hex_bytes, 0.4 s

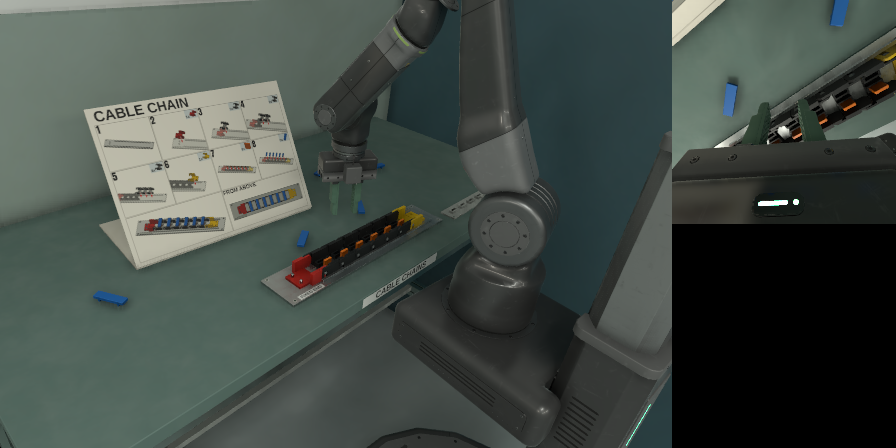R 57 519 930, 1 100 1, 96 -1 26, 33. Base. Camera 593, 4 52 86, 100 -8 0

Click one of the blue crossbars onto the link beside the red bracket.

7C84958BE801801BE8B38800800800
